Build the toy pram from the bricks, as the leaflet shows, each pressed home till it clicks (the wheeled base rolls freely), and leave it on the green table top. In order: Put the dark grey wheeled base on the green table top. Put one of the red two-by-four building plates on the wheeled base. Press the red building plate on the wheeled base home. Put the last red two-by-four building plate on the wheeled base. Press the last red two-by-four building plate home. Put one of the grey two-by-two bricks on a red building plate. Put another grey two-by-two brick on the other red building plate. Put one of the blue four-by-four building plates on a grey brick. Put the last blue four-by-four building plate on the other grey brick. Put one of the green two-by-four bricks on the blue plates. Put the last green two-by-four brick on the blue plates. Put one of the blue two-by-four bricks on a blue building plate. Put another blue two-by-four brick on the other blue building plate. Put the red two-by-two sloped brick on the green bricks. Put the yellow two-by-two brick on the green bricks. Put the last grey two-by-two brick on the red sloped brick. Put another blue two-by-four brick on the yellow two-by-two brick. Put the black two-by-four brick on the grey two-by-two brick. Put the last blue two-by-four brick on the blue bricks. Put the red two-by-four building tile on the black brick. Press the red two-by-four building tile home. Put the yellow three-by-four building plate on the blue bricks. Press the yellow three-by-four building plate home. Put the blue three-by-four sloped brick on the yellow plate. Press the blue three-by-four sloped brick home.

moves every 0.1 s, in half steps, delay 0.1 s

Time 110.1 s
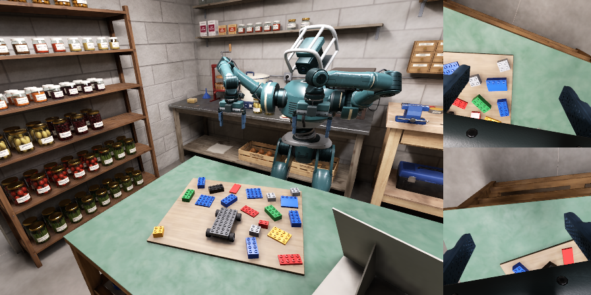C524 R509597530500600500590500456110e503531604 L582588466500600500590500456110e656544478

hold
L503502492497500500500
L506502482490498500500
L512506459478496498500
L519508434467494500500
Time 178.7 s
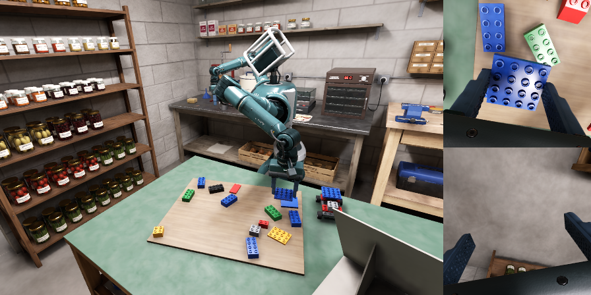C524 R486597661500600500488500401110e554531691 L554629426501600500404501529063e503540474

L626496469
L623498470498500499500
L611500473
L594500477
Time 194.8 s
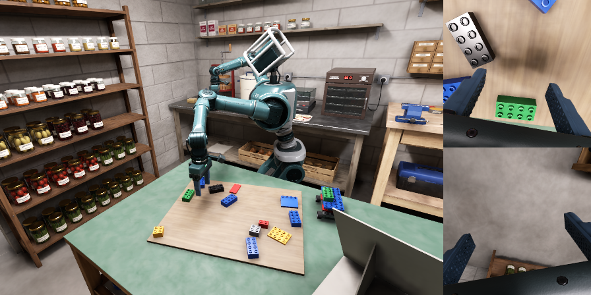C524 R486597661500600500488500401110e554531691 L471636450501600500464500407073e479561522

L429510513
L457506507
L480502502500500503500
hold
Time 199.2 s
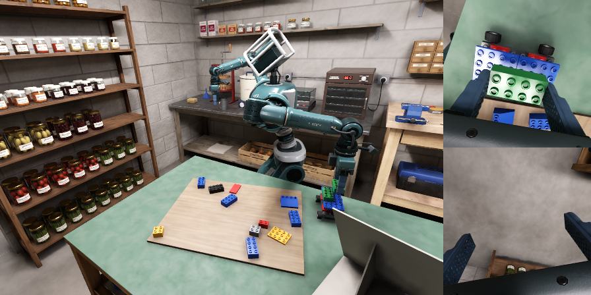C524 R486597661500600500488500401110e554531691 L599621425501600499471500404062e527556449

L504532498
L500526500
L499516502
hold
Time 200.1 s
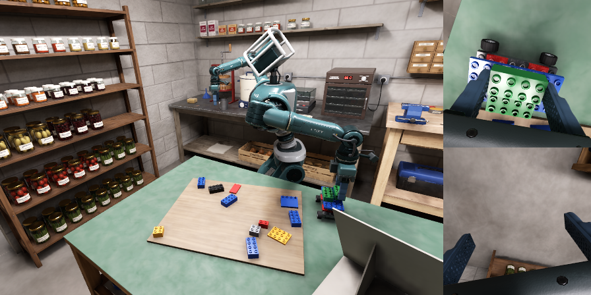C524 R486597661500600500488500401110e554531691 L600628425502600500471500404062e529558447

L497508500
L499508502
L499508502
L497506500
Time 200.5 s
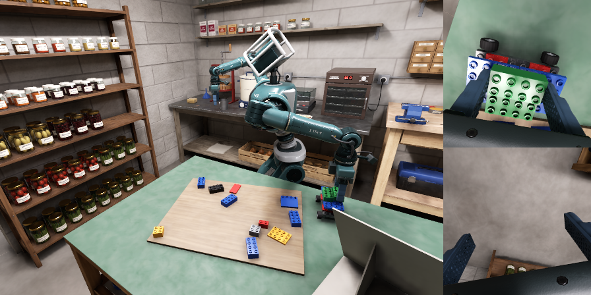C524 R486597661500600500488500401110e554531691 L599629425502600500471500404062e529557448

L497506500
L497504500
hold
hold
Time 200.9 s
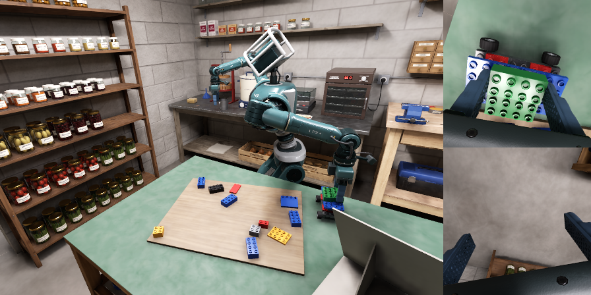C524 R486597661500600500488500401110e554531691 L599630425503600499471500404062e528557448

L499514502502500501500
L499522502503500502500
L499530502
L497536500
L497532500
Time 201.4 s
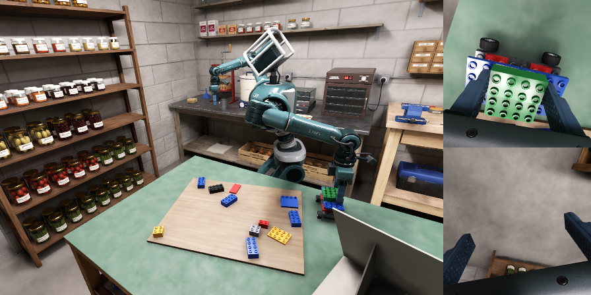C524 R486597662500600500488500401110e554531691 L599631425503600500471501404062e529558447

hold
hold
L498518499
L498504499500500503511
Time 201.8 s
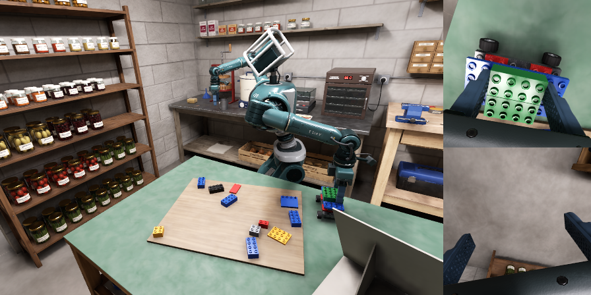C524 R486598662500600500488499401110e554531691 L599631425503600500471501404062e529558447

L498500499
hold
L500496500498500499500
L500496500
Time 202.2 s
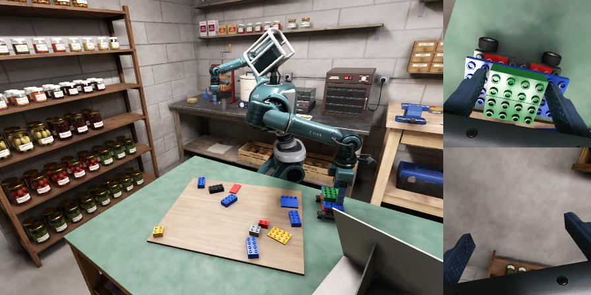C524 R486597661500600500488500401110e554531691 L599631425501600500471501404073e529558447

L500484500
L500470500
L491460498500498500500
L478462493500496500500
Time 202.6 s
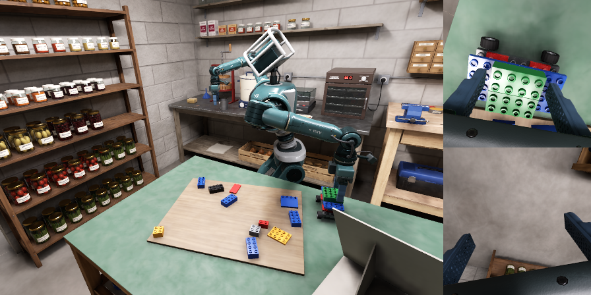C524 R486597661500600500488500401110e554531691 L599628425502600500471500404073e528557448

L454476487502492501500
L435492482502490501500
L419498477500486500500
L407500473500484500500
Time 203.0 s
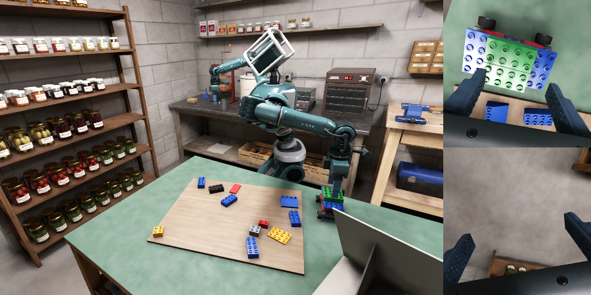C524 R486597661500600500488500401110e554531691 L588623422502600500476500403073e519552454

L403500472502484501500
L403506472502486501500
L411534474499486502500
L425564479499488502500
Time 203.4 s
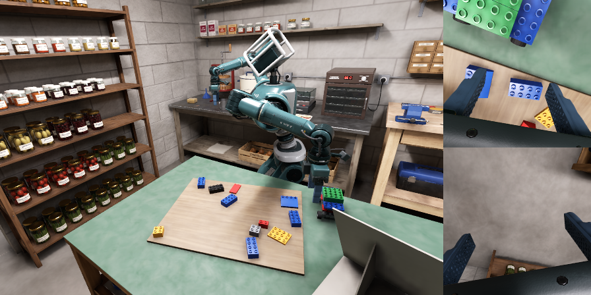C524 R486597661500600500488500401110e554531691 L571623416501600500486500401073e512550460

L446576485500490503500
L466566488
L485540496500498500500
hold
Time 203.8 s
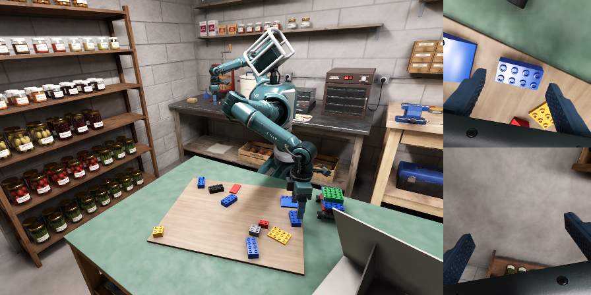C524 R486597661500600500488500401110e554531691 L559637413500600500493500400073e509553461

L500500500
hold
hold
L501506498500502500500
L501514496500504500500
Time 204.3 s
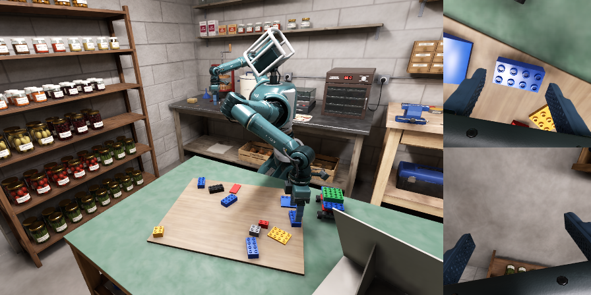C524 R486597661500600500488500401110e554531691 L558638413500600500493500400073e508553460

L501526496
L500532497
L500528500
L500518500500500500479
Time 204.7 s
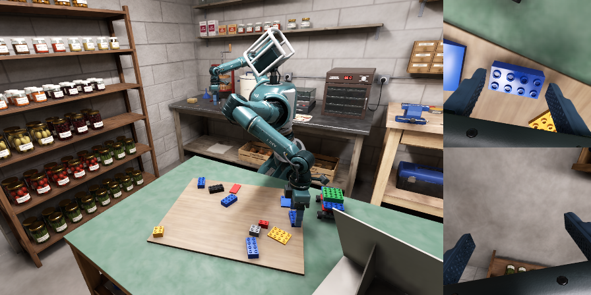C524 R486597661500600500488500401110e554531691 L558643412500600500492500400073e510555459

hold
hold
hold
L499498502500500500490
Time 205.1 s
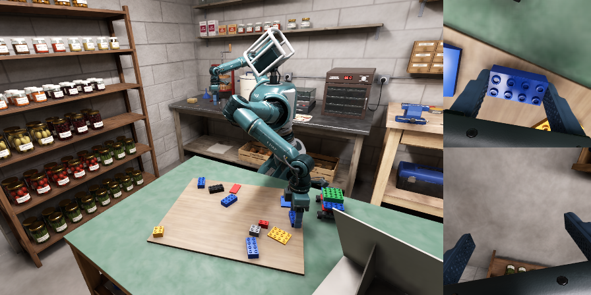C524 R486597661500600500488500401110e554531691 L558645412500600500492500400062e510556458

L499486502500500500490
L502466501
L509438505500494500500
L520416510500484500500
